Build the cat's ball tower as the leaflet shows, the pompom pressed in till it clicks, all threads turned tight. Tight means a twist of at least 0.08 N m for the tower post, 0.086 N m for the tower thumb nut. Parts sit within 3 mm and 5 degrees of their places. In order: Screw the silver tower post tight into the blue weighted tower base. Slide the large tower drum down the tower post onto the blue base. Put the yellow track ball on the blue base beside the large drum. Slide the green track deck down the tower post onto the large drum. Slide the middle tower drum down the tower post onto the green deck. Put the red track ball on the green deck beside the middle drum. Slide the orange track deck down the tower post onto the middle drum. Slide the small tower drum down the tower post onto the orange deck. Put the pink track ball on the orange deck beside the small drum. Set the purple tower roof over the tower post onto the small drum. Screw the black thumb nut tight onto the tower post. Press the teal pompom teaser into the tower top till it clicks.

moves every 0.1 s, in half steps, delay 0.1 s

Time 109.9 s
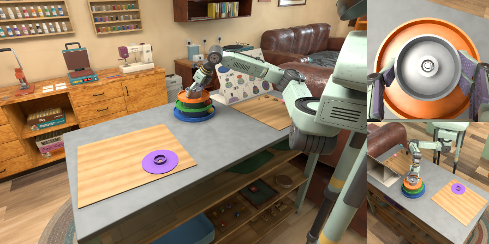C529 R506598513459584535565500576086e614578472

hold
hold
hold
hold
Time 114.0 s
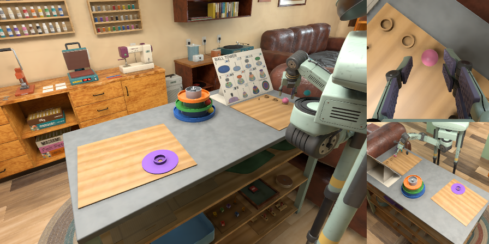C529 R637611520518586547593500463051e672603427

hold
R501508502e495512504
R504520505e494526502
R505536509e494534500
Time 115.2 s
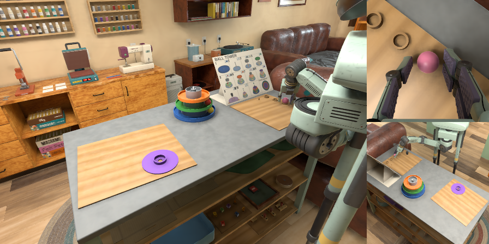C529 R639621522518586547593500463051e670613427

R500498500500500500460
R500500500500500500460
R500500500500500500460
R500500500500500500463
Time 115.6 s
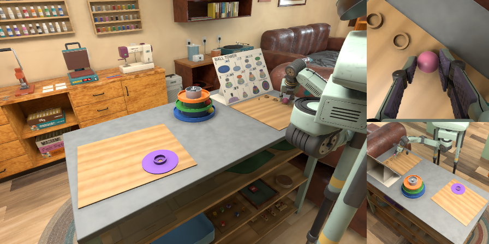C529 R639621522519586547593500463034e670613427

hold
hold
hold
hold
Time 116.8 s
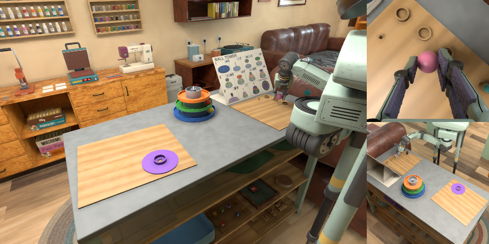C529 R625613520516588544595497470033e671595429

R398470483489484496500e471404534
R398468480489482496500e461416540
R398472480487482498500e454438545
R396474482487482498500e448430540
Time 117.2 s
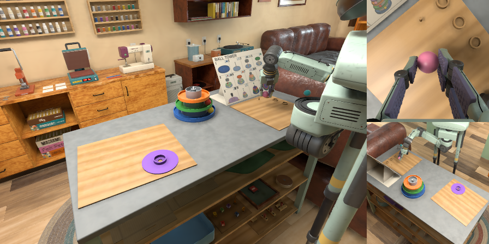C529 R603606516514591538598493483033e665578438

R396472482489482496500e443438542
R401472481490482495500e437456547
R399474482490482495500e432466549
R399476482490482495500e427470548
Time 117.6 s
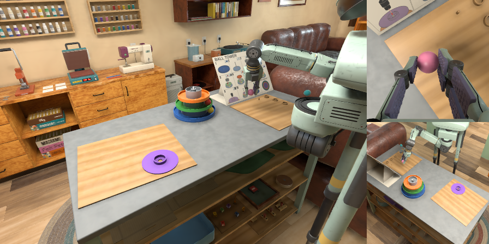C529 R581600512512594533599488497033e652565448

R396472482490482495500e420472549
R396474482492482494500e416474544
R399476482491482492500e412476540
R399476482491482492500e408478535
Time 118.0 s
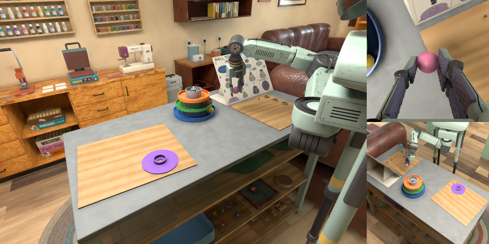C529 R559595508513595527598484511033e635559458

R399476482493482492500e406478529
R395476480493480492500e399480525
R395478480492480491500e397482519
R399480482492480491500e394486513
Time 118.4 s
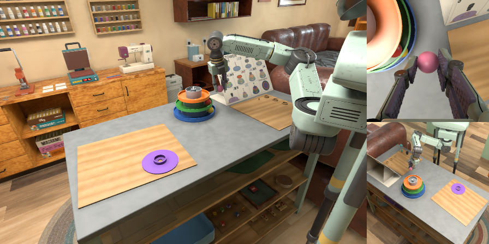C529 R537590504515596523594479526033e614554464

R409482484493482492500e405490506
R420488485495484494500
R443496489499490496500
R465502493500494497500
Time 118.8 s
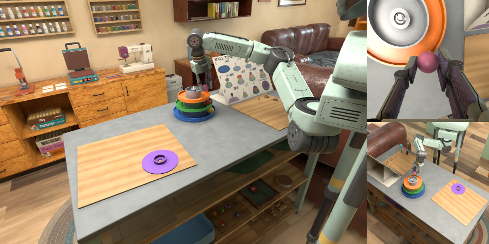C529 R518586501518596520589475538033e593552466

R486504499
hold
hold
hold
R503510500
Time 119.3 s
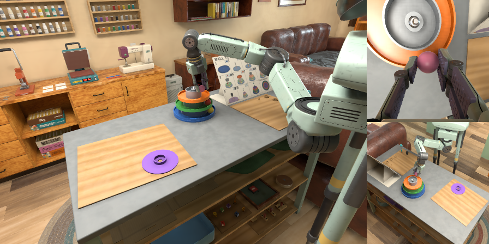C529 R515587500519596520588474540033e588552467

R503522500
R503536500
R502544499e509514508
R499536498
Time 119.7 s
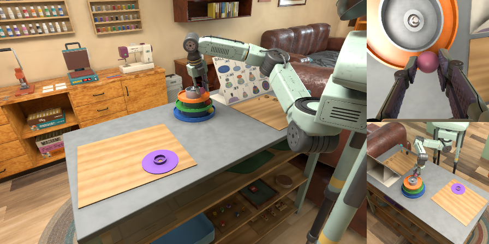C529 R516591500519596521588474540033e590555468

R500522500
R500512500
hold
R500500500
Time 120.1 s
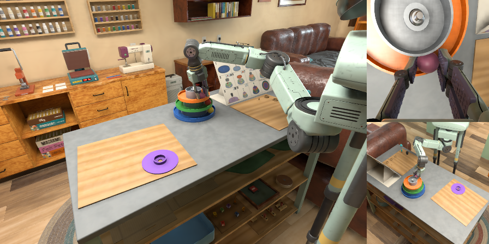C529 R516597500519596520588474540033e591556469

hold
R500500500500500500510
R500500500500500500509
hold
hold
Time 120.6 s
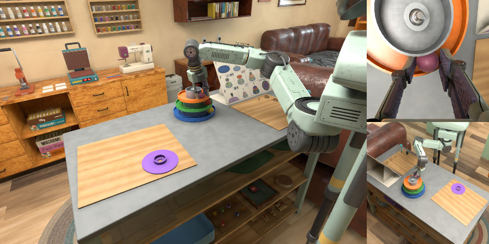C529 R516597500519596520588474540042e591557469

R500498500
R497488497
R496476495
R493466492
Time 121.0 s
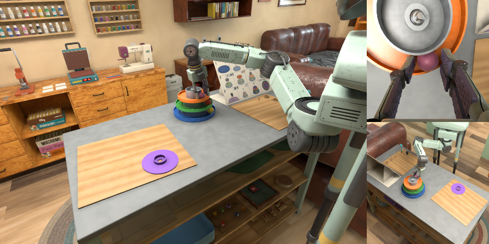C529 R515595500519596520588474540042e590556468

R491462489
R486474478500496503500
R480488465501492504526e498488494
R470502444501486504500e499492496
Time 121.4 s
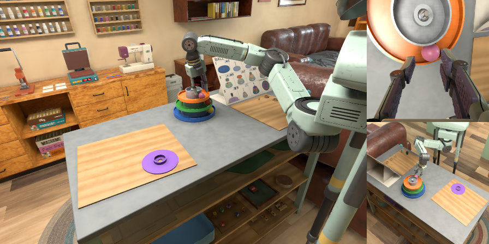C529 R513589496517596521588476541042e588554467

R461510425501482507500e496498498
R456518413501480510500e493504501
R453520410501478510500e486508502
R450522406499476508500e479508503
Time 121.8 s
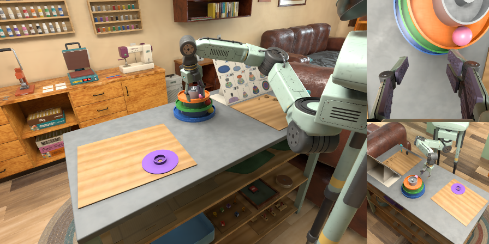C529 R505592480509597524583479552068e587553467

R450524406498476510500e473508502
R452524406498478510500e472510501
R454524408498478510500e469512501
R452524409498478510500e463512500
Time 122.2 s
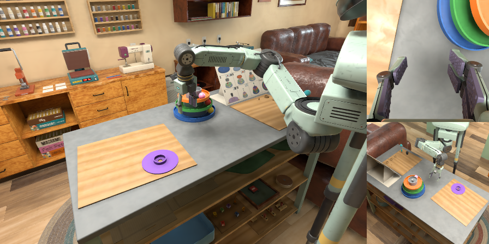C529 R494597460498597525573485566068e582554467

R452526409498476510500e459512499
R454526408498476510500e456512496
R455526409496478511500e455512494
R452526406496476511500e450514491
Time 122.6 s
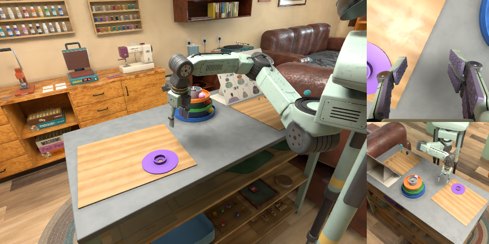C529 R484602440487597523562490578068e573556466

R452528409495476510500e444516488
R454530408495476510500e444520488
R455528412495478510500e447516485
R457530418497478508500
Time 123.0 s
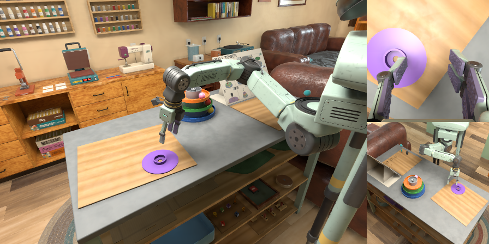C529 R473608420477596517548496588068e561560464

R466528431497482508500
R478524453497488505500
R486518472498492504500
hold
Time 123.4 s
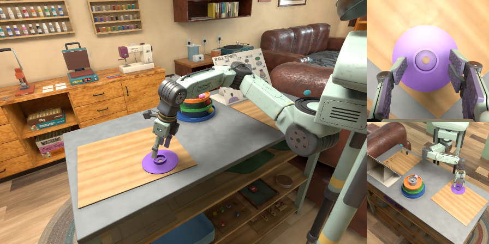C529 R467614407471595512537499593068e551563461

R499502498
hold
hold
R501506502
R503514503
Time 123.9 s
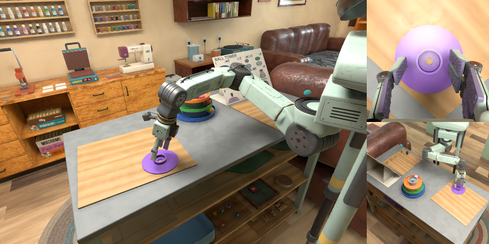C529 R466615406470595512536500593068e550564461

R501524504e504506505
R498530504e500508503
R497526503e497510503
R496518501e500506503
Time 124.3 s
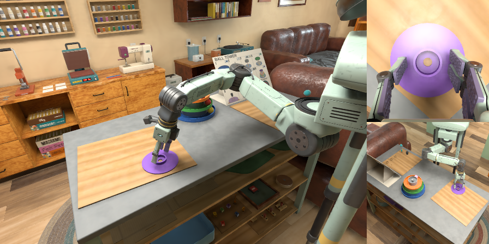C529 R466619407470595512537500593068e551566461

Re501502502
R500502500
hold
hold
